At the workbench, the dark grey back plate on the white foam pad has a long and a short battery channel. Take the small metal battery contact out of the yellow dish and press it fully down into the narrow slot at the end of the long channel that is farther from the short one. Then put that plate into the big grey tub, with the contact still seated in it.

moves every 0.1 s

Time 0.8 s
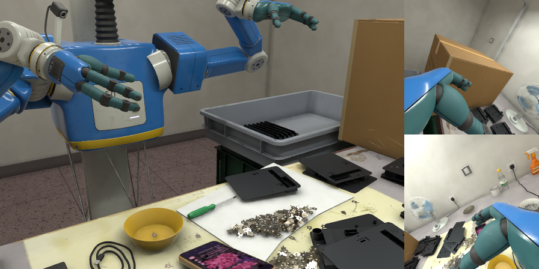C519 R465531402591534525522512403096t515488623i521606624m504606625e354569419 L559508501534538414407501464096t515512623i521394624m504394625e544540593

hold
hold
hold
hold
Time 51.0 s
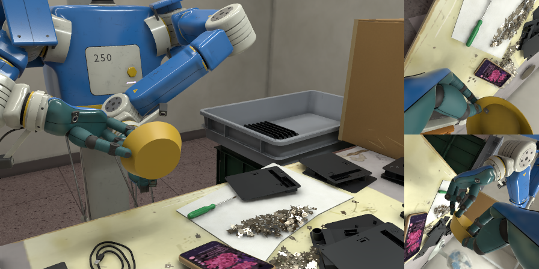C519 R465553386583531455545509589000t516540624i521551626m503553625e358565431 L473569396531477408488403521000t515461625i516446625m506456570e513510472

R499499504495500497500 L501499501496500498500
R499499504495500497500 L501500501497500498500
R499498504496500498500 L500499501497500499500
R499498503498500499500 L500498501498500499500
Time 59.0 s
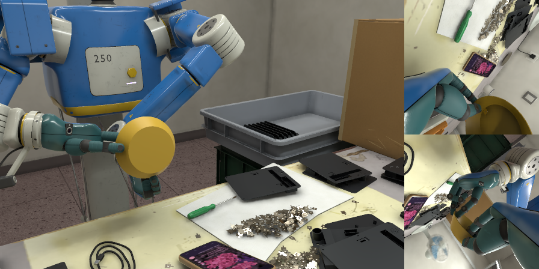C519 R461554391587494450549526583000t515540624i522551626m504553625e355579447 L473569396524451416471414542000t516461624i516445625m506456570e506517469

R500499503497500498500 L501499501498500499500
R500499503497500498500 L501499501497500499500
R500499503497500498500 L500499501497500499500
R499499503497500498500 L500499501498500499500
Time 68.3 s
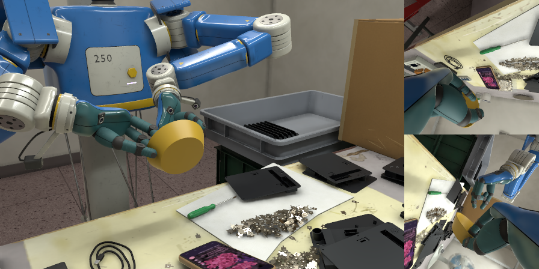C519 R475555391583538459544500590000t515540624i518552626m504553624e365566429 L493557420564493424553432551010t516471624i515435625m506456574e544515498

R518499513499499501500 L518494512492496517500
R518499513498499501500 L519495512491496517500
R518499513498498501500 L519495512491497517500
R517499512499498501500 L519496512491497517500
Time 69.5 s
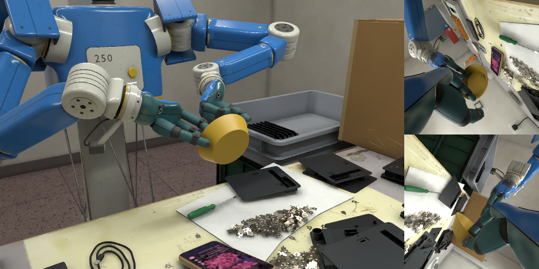C519 R498556404583540462538506592000t515540624i518552626m504553624e380564426 L516554433571518432569502572010t516471624i515435625m506456574e558522537

R517500512499498501500 L507498504497499507500
R517499511499499501500
R516499512499499501500
R516499511499499501500
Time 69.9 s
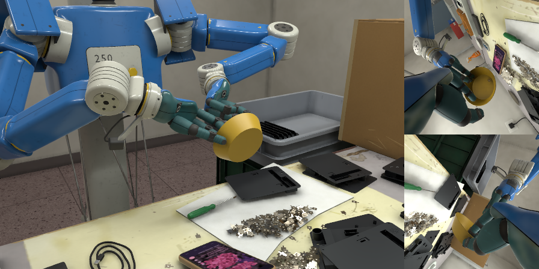C519 R505556409583541464536508593000t514540624i518552626m504553624e386563425 L518554434570521432568509573010t516471624i515435625m506456574e558522540

R515499511499499501500
R513499510499499501500
R510498508499499501500 L499498501
R508499507499499501500
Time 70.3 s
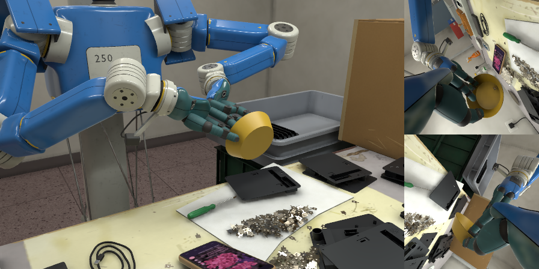C519 R511556413583542464535510593000t514540624i518552626m504553624e391562425 L519554434570521432568508573010t516471624i515435625m506456574e558522540

R504499504
hold
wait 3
L499499500
R498498500 L498499500
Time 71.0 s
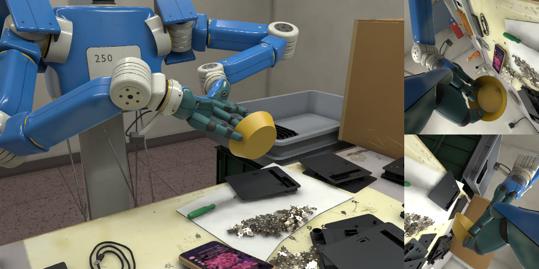C519 R512557413583543465534511593000t514540624i518552626m504553624e393562425 L519554434570521432568508573010t516471624i515435625m506456574e558522540

hold
hold
hold
R498499500500500499500 L500498501497500505500
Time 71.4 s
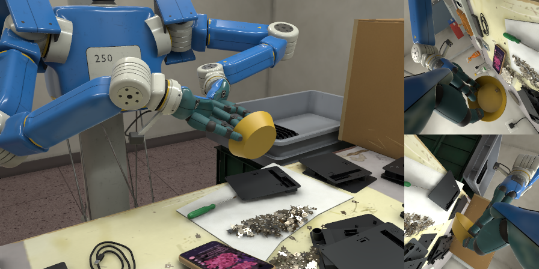C519 R512557413583543465534511593000t514540624i518552626m504553624e393562425 L518554434570521432568509573010t516471624i515435625m506456574e558522540

R498499500501500499500 L502497501494500511500
R498499501501501498500 L503496501491500515500
R499499501501501498500 L504496502490500517500e500506514
L504497502490500518500
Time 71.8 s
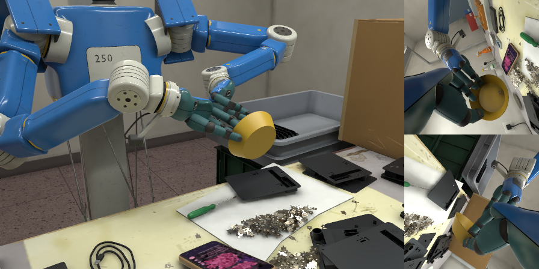C519 R512557413584541464535509593000t514540624i518552626m504553624e392563426 L520554434565528429563532571010t516471624i515435625m506456574e558525545

R499499500501500499500 L504497502490500518500
R498500500501501498500 L504497502490500519500
R498500501501501498500 L504496502490500518500
R498499501501500498500 L504496502491501518500
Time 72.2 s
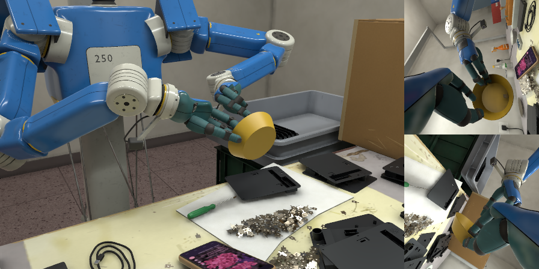C519 R512557413584540464536507593000t514540624i518552626m504553624e391564426 L521553435558534426553553566010t516471624i515435625m506456574e557529550

R499499501501500498500e502505504 L504496502490501518500
Re502505505 L503496500490501518500e498510506
R499500501501501499500 L501495498490501518500
R498499500502501498500 L499494495491501518500
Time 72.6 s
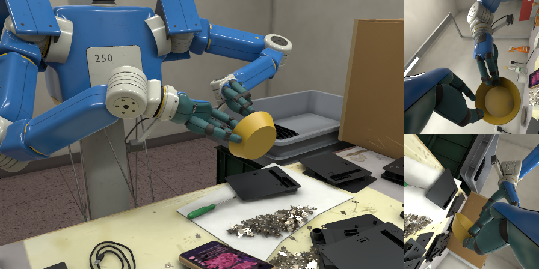C519 R512558413585539464537505593000t514540624i518552626m504553624e392566428 L523552434546538420535575556010t516471624i515435625m506456574e557532554

L497493493491502519500
R498499501501500498500 L497492493491502518500
L497492493491502518500
L497493493490502518500e496516495
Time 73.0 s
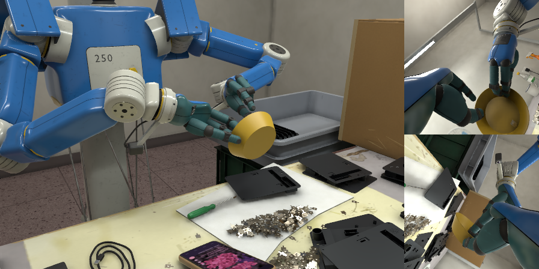C519 R512558414586538465537502593000t514540624i518552626m504553624e391567429 L521549431533539414514588545010t516471624i515435625m506456574e555539553

L497493492490502518500
L497493493490503518500
L497493493491503518500
L497494494492502515500
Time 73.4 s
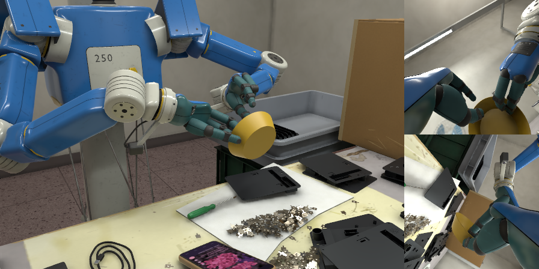C519 R512558414586538465537502593000t514540624i518552626m504553624e391567429 L520547427520534408492594533010t516471624i515435625m506456574e553546551

L497495495494501512500
L498497497496501507500
hold
hold
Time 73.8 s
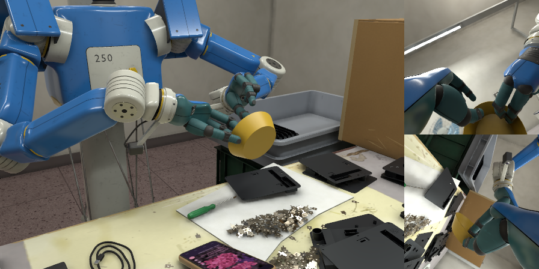C519 R512558414586538465537502593000t514540624i518552626m504553624e391567429 L520546426516532407484594529010t516471624i515435625m506456574e551550550

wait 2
Lt499505501i500494501m500500504
Lt499517503i500481503m499498520
Lt500529501i503470501m497478542
Lt500534498i504471499m496445545
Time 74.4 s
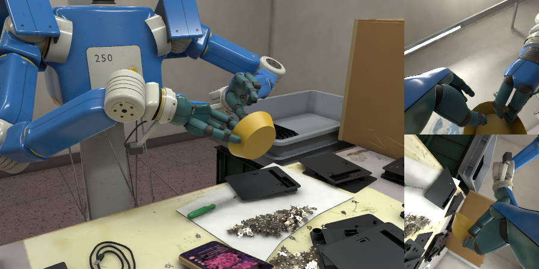C519 R512558414586538465537502593000t514540624i518552626m504553624e391567429 L520546426516532407484594529037t515487627i516416628m505454597e551550550

Rt501521491i501481492m500495498 Lt501526496i505478496m499447528
Lm501464508
Ri500483492 Lm501482500
Ri498488495
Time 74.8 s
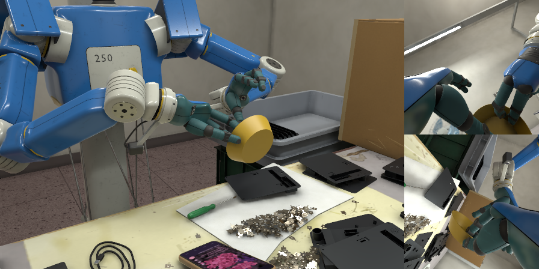C519 R512558414586538465537502593000t514539624i522550626m504554625e391567429 L520546426516532407484594529096t515511623i520395624m504401626e551550550

hold
hold
Rt502522491i499486494
hold
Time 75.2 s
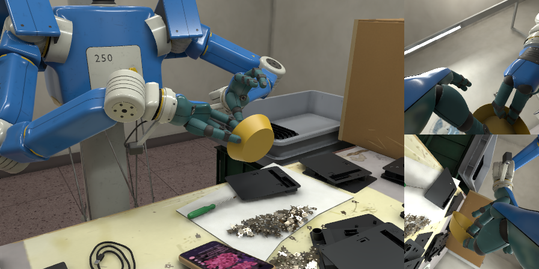C519 R512558414586538465537502593000t513540624i522551626m504554625e391567429 L520546426516532407484594529096t516512623i521394624m504394626e551550550

hold
Rt503522490i496492496m500493496
hold
hold
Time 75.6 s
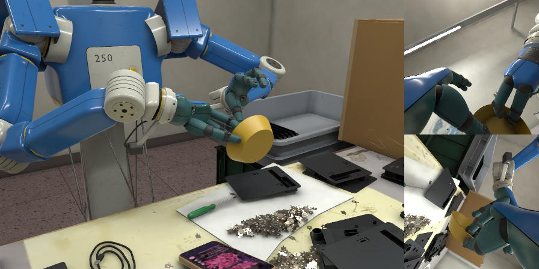C519 R512558414586538465537502593000t514540624i522551626m503554625e391567429 L520546426516532407484594529096t516512623i521394624m504394626e551550550

Rt503521491i497486494
hold
Rt504520492i499483493
Ri500482492
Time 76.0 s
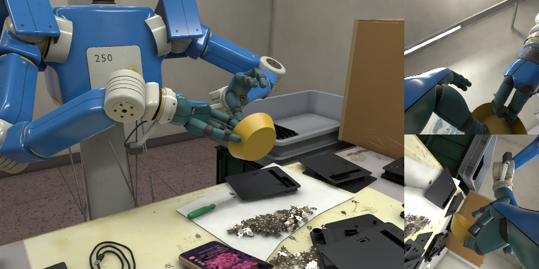C519 R512558414586538465537502593000t513541623i519552626m503554625e391567429 L520546426516532407484594529096t516512623i521394624m504394626e551550550

hold
hold
Ri498487494m501494497
hold
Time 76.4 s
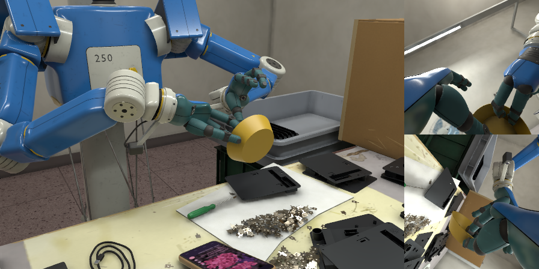C519 R512558414586538465537502593000t514540624i522550625m503554625e391567429 L520546426516532407484594529096t516512623i521394624m504394626e551550550

hold
hold
Rt505521491i499485494m501493497
hold
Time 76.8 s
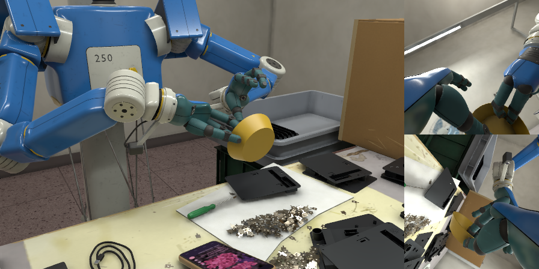C519 R512558414586538465537502593000t513540624i519552626m503554625e391567429 L520546426516532407484594529096t516512623i521394624m504394626e551550550

Rt506521491i500483493
Ri502482492
hold
Ri498486494
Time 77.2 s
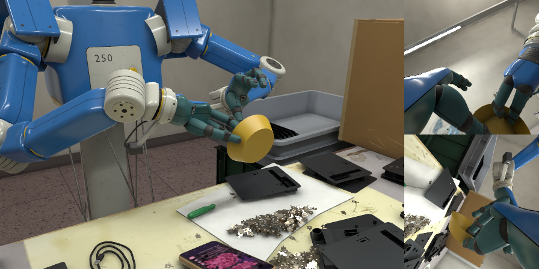C519 R512558414586538465537502593000t514540624i521550626m504554625e391567429 L520546426516532407484594529096t516512623i521394624m504394626e551550550

hold
hold
Rt507521491i501483492
hold
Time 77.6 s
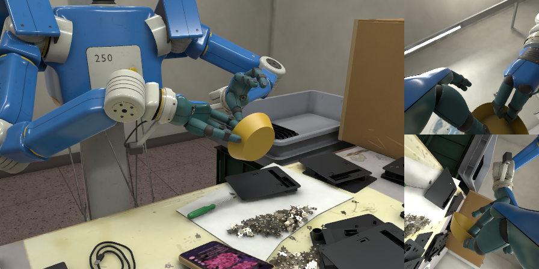C519 R512558414586538465537502593000t513540624i519551626m504554625e391567429 L520546426516532407484594529096t516512623i521394624m504394626e551550550

Ri500484493
Ri497489495m501493496
Rt505523490i496491496
hold
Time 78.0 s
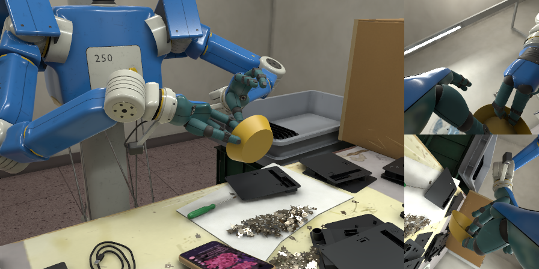C519 R512558414586538465537502593000t515540624i523551626m504554625e391567429 L520546426516532407484594529096t516512623i521394624m504394626e551550550

Rt505522491i497487494m500492496
hold
hold
Rt505521491i498485493
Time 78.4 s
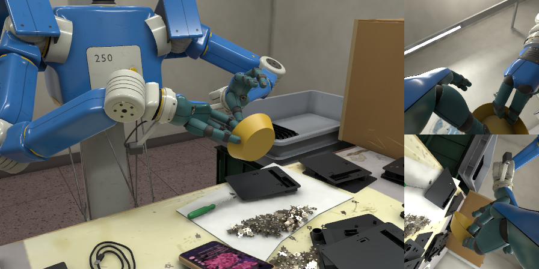C519 R512558414586538465537502593000t515540624i521552626m504554625e391567429 L520546426516532407484594529096t516512623i521394624m504394626e551550550

hold
hold
Ri501482492m501494497
hold
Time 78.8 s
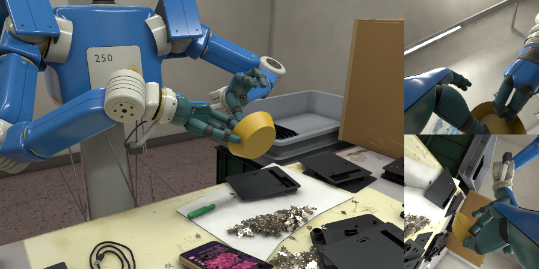C519 R512558414586538465537502593000t514540624i518552626m504553625e391567429 L520546426516532407484594529096t516512623i521394624m504394626e551550550

hold
Ri499484493m500493496
hold
Ri497487494
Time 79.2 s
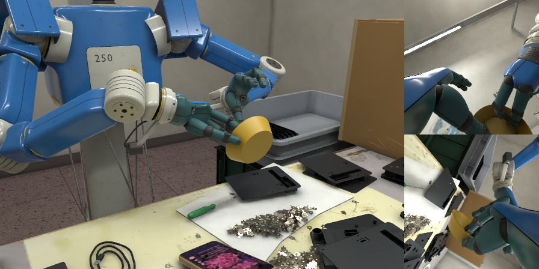C519 R512558414586538465537502593000t517538624i527549625m504554625e391567429 L520546426516532407484594529096t516512623i521394624m504394626e551550550

Rt503524490i494493497
hold
Ri496488495
Rt504521491i496485494
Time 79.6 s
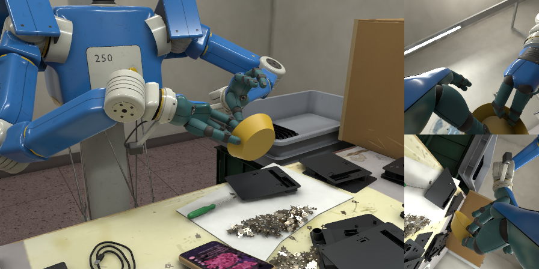C519 R512558414586538465537502593000t516540624i523553626m504554625e391567429 L520546426516532407484594529096t516512623i521394624m504394626e551550550

hold
Ri498483492m501493497
Ri500481492m501495498
hold
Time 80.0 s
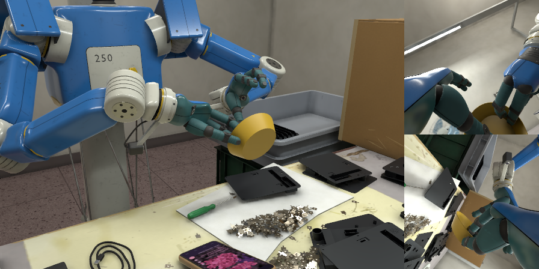C519 R512558414586538465537502593000t517540624i523552626m504553625e391567429 L520546426516532407484594529096t516512623i521394624m504394626e551550550

Rt502521491i497485493m500493496
Ri496487494
hold
hold
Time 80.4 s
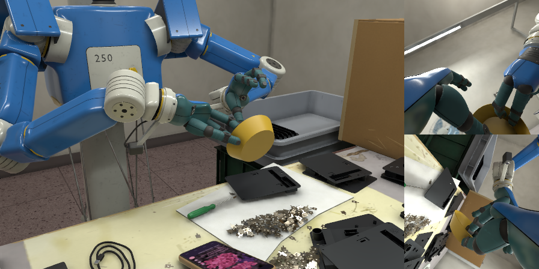C519 R512558414586538465537502593000t517540624i524551626m504553625e391567429 L520546426516532407484594529096t516512623i521394624m504394626e551550550

hold
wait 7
Ri496486494
hold
hold
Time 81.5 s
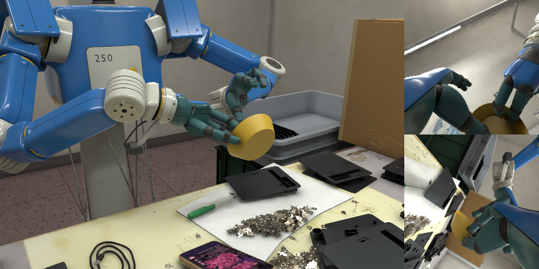C519 R512558414586538465537502593000t516540624i522552626m504553624e391567429 L520546426516532407484594529096t516512623i521394624m504394626e551550550

Ri497484493m500494497
hold
hold
hold
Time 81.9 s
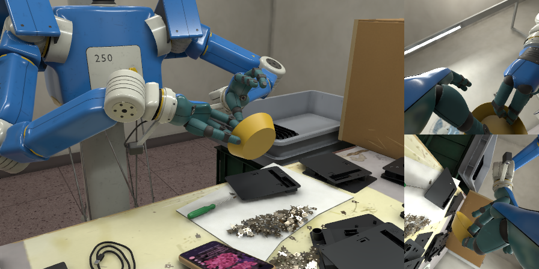C519 R512558414586538465537502593000t516540624i520552626m503553624e391567429 L520546426516532407484594529096t516512623i521394624m504394626e551550550

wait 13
Rt502521491i499483492
hold
hold
Rt501523490i495489495
